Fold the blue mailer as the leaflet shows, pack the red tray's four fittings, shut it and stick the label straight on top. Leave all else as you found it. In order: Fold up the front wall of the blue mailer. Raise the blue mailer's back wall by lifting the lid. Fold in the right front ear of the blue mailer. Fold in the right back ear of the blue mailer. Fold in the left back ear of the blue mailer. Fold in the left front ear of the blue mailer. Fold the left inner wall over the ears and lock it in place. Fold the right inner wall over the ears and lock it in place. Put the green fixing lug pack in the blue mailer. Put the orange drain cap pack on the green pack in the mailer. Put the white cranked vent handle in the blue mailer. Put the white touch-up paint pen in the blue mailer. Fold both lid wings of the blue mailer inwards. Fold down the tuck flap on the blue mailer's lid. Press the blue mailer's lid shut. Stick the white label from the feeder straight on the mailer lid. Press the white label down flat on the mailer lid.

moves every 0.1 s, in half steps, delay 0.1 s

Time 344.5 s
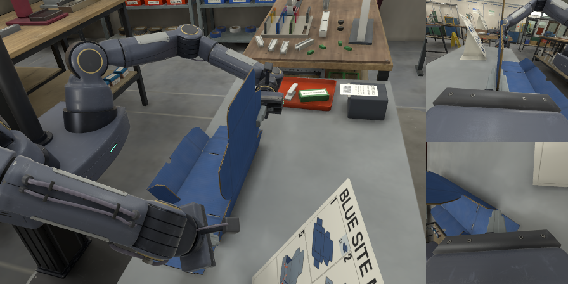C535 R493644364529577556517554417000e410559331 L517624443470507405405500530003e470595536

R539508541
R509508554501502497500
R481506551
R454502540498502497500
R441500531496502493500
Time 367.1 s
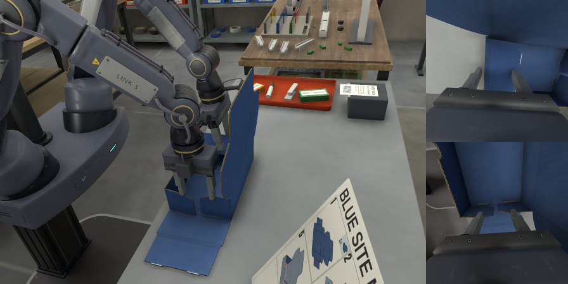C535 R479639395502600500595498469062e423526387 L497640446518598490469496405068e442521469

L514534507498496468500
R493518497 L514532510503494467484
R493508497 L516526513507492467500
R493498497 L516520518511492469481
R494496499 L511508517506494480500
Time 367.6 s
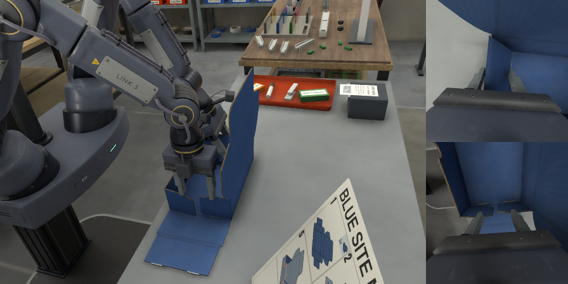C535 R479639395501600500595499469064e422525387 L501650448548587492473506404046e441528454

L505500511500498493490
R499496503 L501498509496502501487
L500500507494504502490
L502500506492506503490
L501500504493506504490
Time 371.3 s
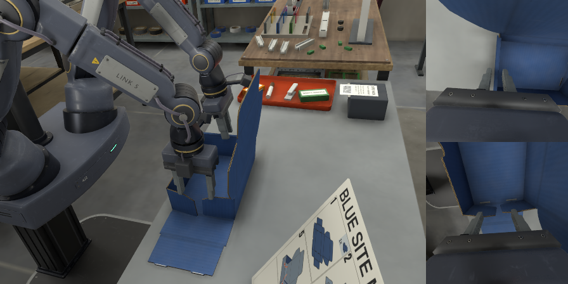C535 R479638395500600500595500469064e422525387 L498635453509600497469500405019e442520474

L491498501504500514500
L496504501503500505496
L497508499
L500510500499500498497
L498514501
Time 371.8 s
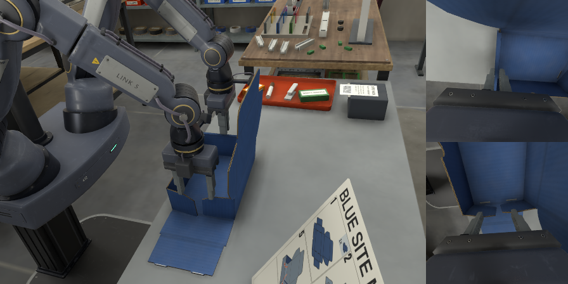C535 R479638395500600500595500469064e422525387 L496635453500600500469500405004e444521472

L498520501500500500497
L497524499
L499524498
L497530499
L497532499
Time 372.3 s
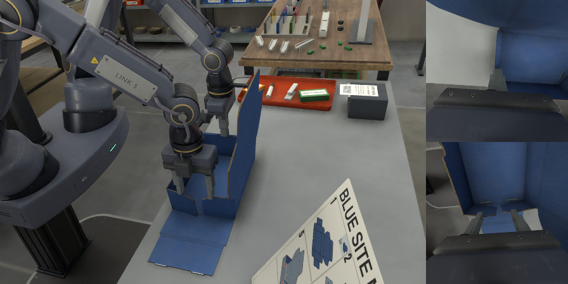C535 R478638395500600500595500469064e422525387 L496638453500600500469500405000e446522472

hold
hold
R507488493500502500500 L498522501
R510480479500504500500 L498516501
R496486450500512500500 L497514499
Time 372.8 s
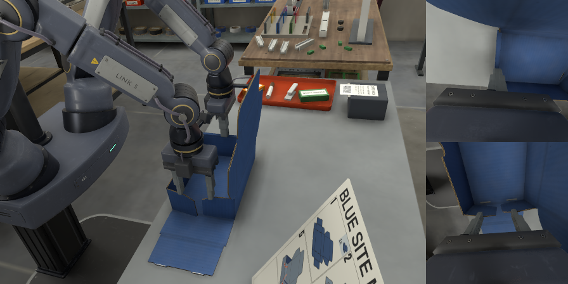C535 R479637394500600500595500468064e422525386 L496638453500600500469500405000e446523472

R478502430500520500500
R479528454500524500500
R491546497498524501500
R500538533498526501500
R503516555500526500500
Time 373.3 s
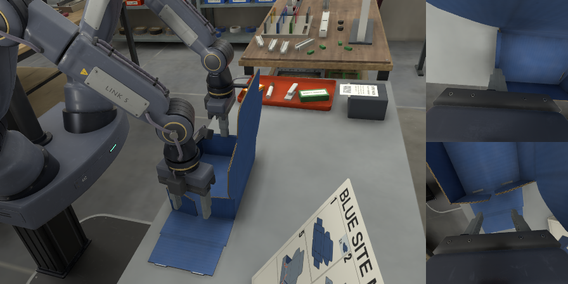C535 R477643385500600500587500451064e424527385 L496638453500600500469500405000e446523472

R496504563500526500500
R486500559500528500500
R480500546500528500500
R479498533500528500500
R480496518500528500500
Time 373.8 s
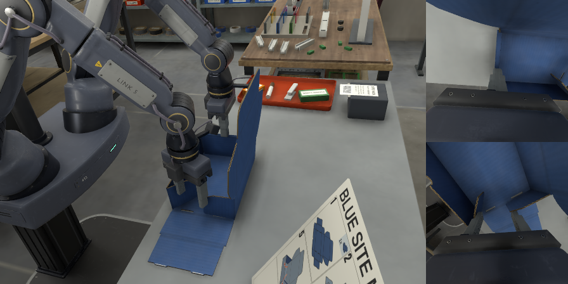C535 R474644399500600500571500430064e423526395 L496638453500600500469500405000e446523472

R486490504500528500500
R495464489500530500500
R503440472500534500490
R507448445500538500500e476480485
R505478423500536500479e493494478
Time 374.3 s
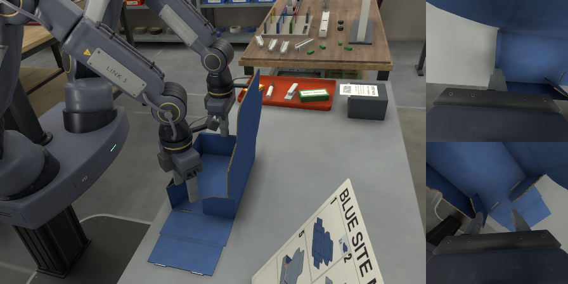C535 R473635396500600500548500412064e418521395 L496638453500600500469500405000e446522472

R500502419500536500500
R494514425500536500469
R491522434500534500500
R489530440500534500487
R488534441500536500500
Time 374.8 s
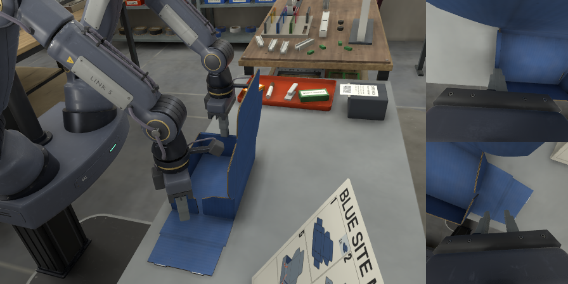C535 R472637378500600500520500402032e419522389 L496638453500600500469500405000e446522472

R488534441500536500490
R487532444500534500500
R486532442498536501489
R488532441498536501500
R488530446499534498500
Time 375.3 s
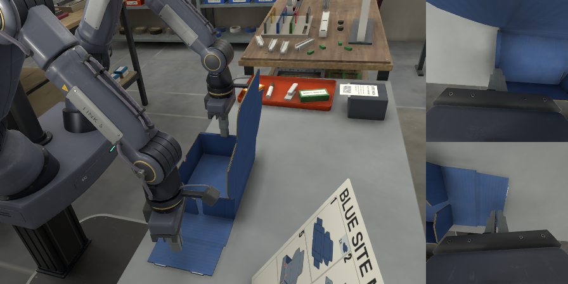C535 R469647361500600500483500401000e425529382 L496638453500600500469500405000e446522472

R493518467499520498500
hold
R500500500500500500500
hold
R498502501
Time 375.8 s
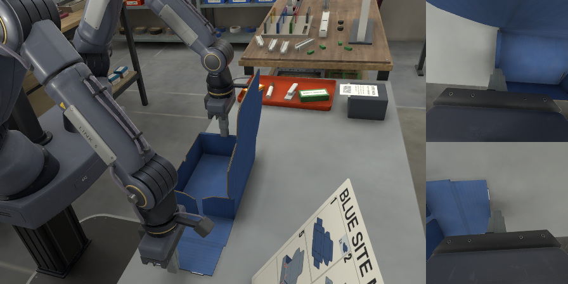C535 R467651355500600500471500404000e426530379 L496638453500600500469500405000e446522472

R499516503500500500500
R498532504
R498530504
R499520506
R502508511
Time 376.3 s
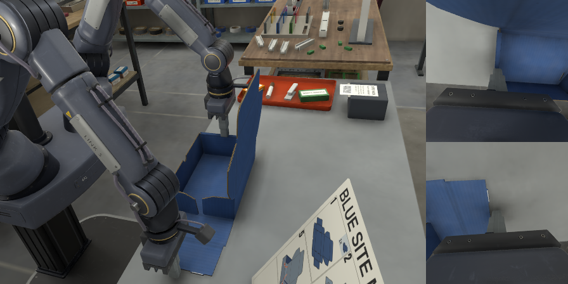C535 R467656355500600500471500404000e428533378 L496638453500600500469500405000e446522472

R503500515502500499500
R503496515509500496500
R502490511518500495500
R503482508528500491500
R502474511534500490500e465496432
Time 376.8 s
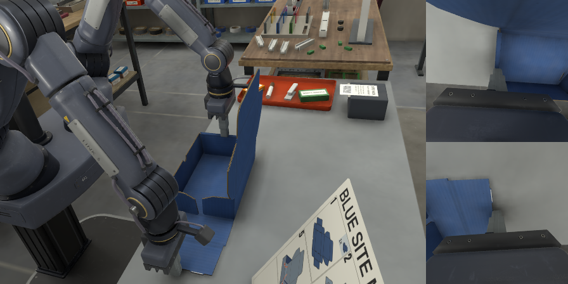C535 R467656357503600509471509405000e425533371 L496638453500600500469500405000e446522472

R505470516537500488500
R507470522538500489500
R509470528537500490500
R511472536534500490500
R513474546525500491500
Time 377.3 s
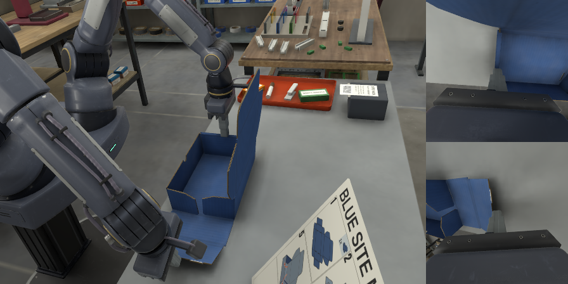C535 R468649359511593536472538412000e418533358 L496638453500600501469501405000e446522471

R516474557516498495500
R514464555498500501500 L497514499
R513454549486500504500
R509466532488500503500
hold
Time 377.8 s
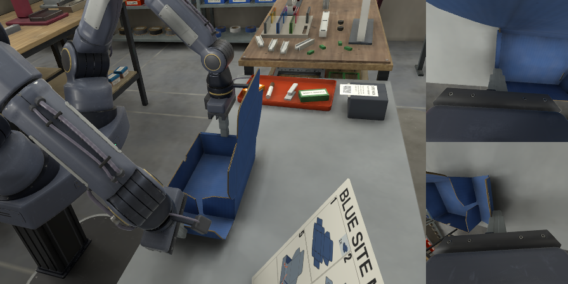C535 R472639372513590541474543414000e415528363 L496638453500600500469500405000e446522472

R501500504
hold
R500496507497500499510
R505476523486500504500
R511456538472500509538
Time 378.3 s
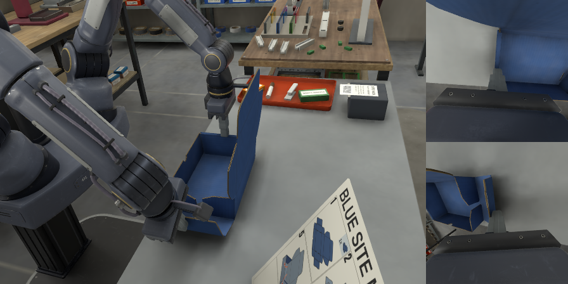C535 R472638372512592538473540413000e415526367 L496638453500600500469501405000e446522472

R511448543464500511500
R511450538462500511540
R510454537460500512540
R511462538462500511535
R512480544476500506500
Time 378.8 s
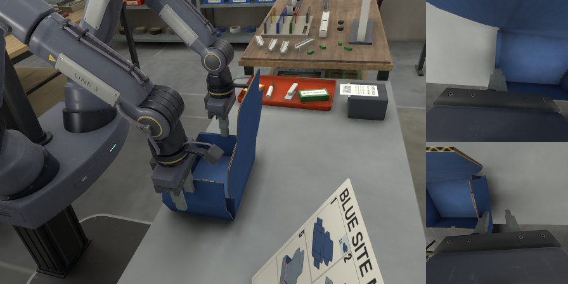C535 R475626383502600507471507405050e414518392 L496638453500600500469500405000e446522472

R514498551492500503507
R516512550
R516522550e519516536
R514532543498500494500e517516534
R515536541500500488503
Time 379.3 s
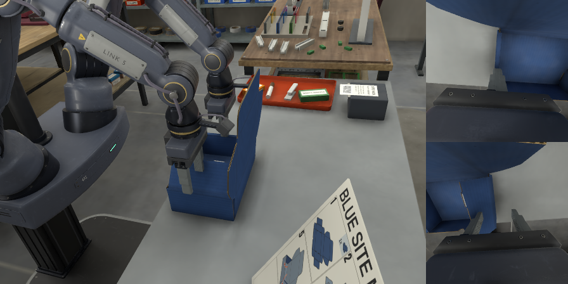C535 R480628395500600500470500404064e418521402 L496638453500600500469500405000e446522472

R515540531499500484500
R514546522499500479500
R512544511498498475500
R511542502497498473500
R509538496491500472500
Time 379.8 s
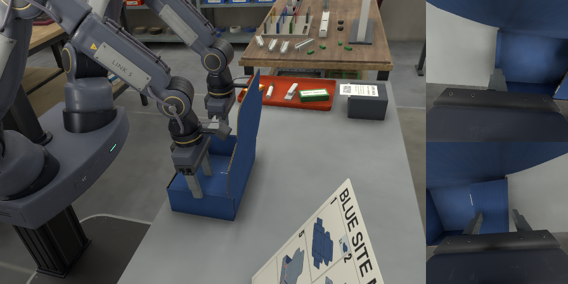C535 R484639401518598498471503404067e421524406 L496638453500600500469500405000e446522472

R507538493489502472494
R507534488484504472500
R505532482479506475485
R506528480476508478500
R504520476474508479474
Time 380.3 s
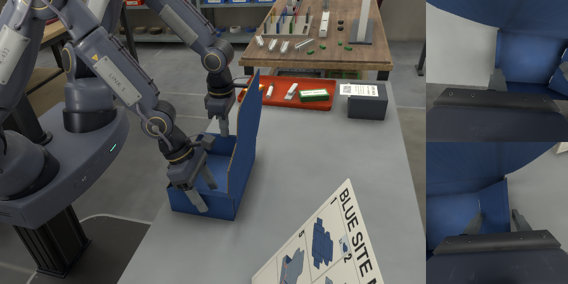C535 R485648399539591486469498405067e423528417 L496638453500600500469500405000e446523472

R501508480484506487500
R498500487496502493486
R498500489503498498500
R496500491506496498490
R496500491507496500490
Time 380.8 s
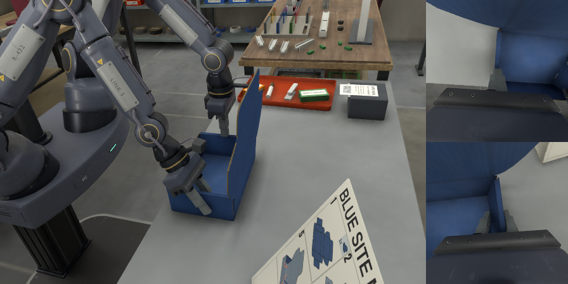C535 R486650395549584477467494406026e424532425 L496638453500600500469500405000e446523472

R496500491507494500490
R496500493509494499490
R497500495509494499492
R497500495504496499494
R498500497501498502495
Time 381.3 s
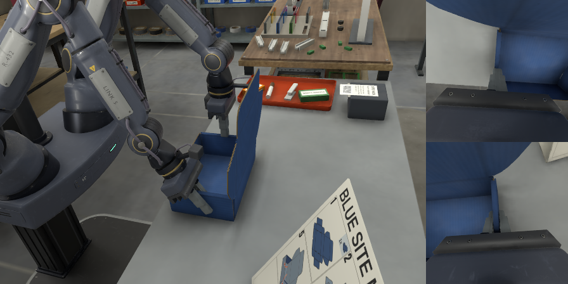C535 R486650394552584487471503404010e425529413 L496638453500600500469500405000e446522472

R496500498503498501495
R496500498503498501495
hold
R497500499
R497500499504498499505
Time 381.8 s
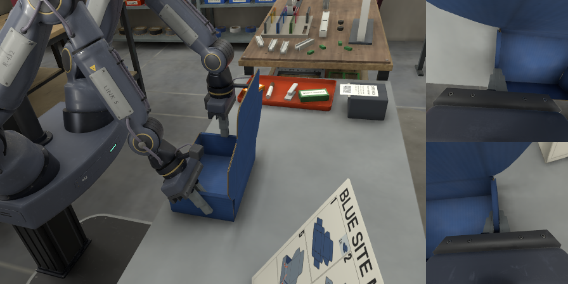C535 R486650394551585485471501404009e425530415 L496638453500600500469500405000e446522472

R497504499503500501500
R497508499498500501500
R497518499
R497530499
R497538499
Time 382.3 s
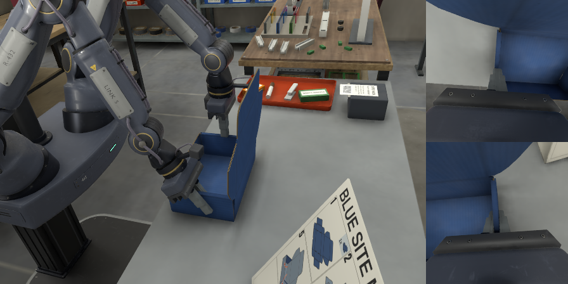C535 R486651394551584484471500404009e426531416 L496638453500600500469500405000e446523471

R497542499501500502505
R497536499
R499532498499500498514
R499524498
R499514498498500497500
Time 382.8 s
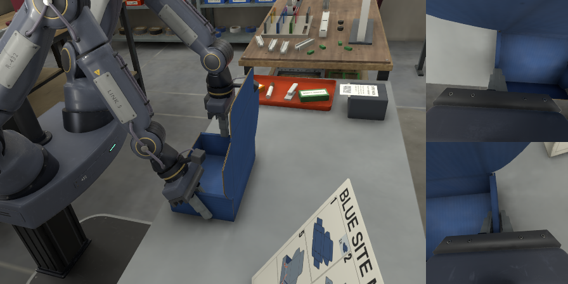C535 R485654394548586485470500404024e428532415 L496638453501600500469500405000e446523472

R497502499502500506500
R494488502505500516500
R491462504508500523500
R487440506510500529500
R487430506510500534500
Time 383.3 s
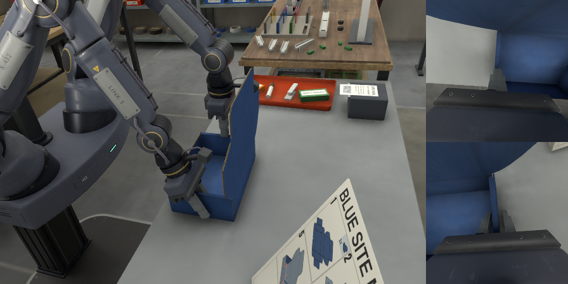C535 R484650394537592488470500405024e425528409 L496638453500600500469500405000e446523472

R486428504511500536495
R486440504511498536500
R486460504510498534500
R489482502506500524495
R495498503503500512500
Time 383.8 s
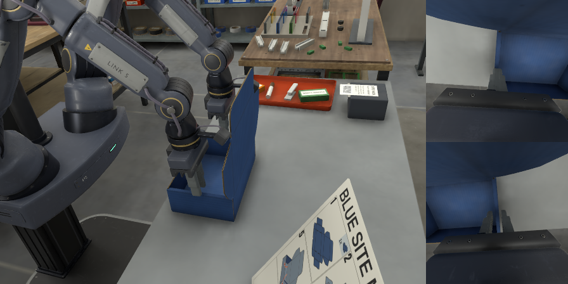C535 R480634395504600499471500404014e421523399 L496638453500600500469500405000e446522472

R498504504502500506496
R498506501
R498512501500500500497
R498516501
R498520501500500500497
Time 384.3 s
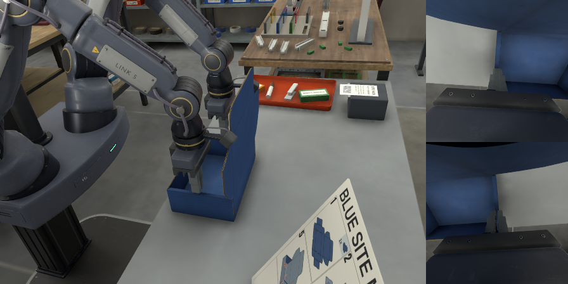C535 R480636396500600500471500404003e423525399 L496638453500600500469500405000e446522472

R498524501
R498524501
R498530501
R498532501
hold
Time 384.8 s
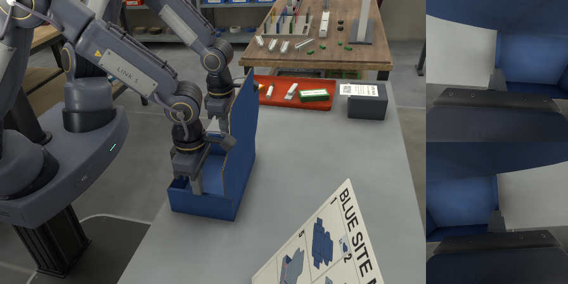C535 R480638396500600500471500404000e423525399 L496638453501600500469500405000e446523471

hold
R498490501 L501476504
R495454496500500500510 L503442512500498500500
R479440478501500497508 L519438536499494496500
R454452456500500500513 L531464561497490492500
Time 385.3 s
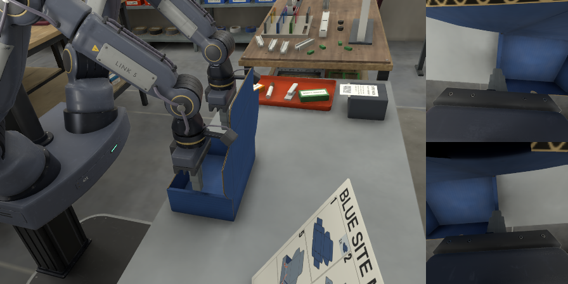C535 R480632395500600500471500404000e421523399 L498631455501600500470500404000e443520474

R443474439500502500500 L544490579497490492500e512498533
R440486430500502500519 L550500587497490492500
R435492426 L552506588499490496500
R433492427500500500520 L556508585501490497510
R433492427e456482466 L561510579501490497509
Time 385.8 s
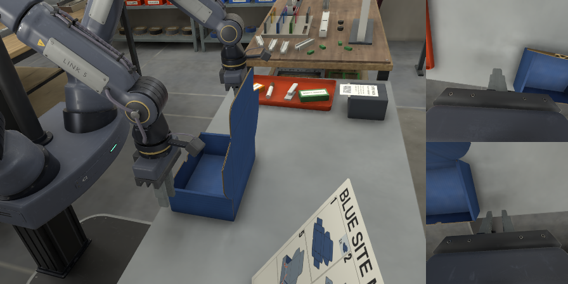C535 R462626376500600500470500405028e405514386 L512629478506600498480500402000e448521485

R433492427500500500508 L567512573499490498524
R434492428 L573514564500492500500
R433492427498500501508 L580516560502492499531
R434492428 L581516555502492499500
R439494432 L582518556499492498535
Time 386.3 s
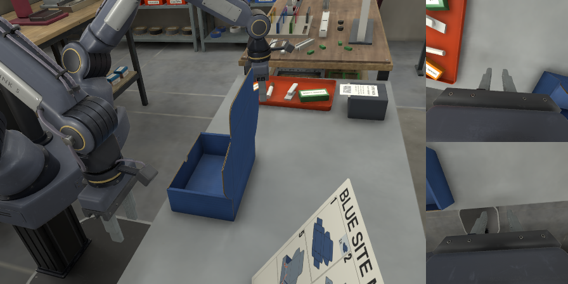C535 R444624356500600500470500405044e392510377 L533633496506600499489500401038e462534491

R462496460 L581518555499492498500
R483498485 L584516555499492498524
L579514551502492499500
L572514548502492499500
L551510534
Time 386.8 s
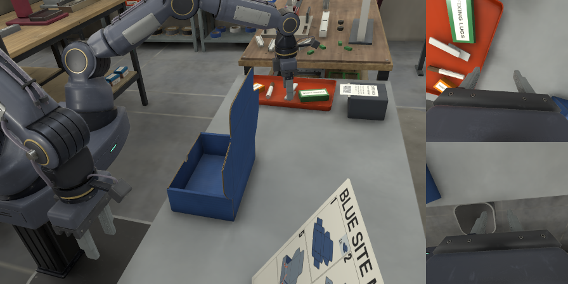C535 R439624351500600500470500405044e389510375 L555638510506600500496500400076e476558498

L522502515
hold
hold
L499498498
hold
B501501500
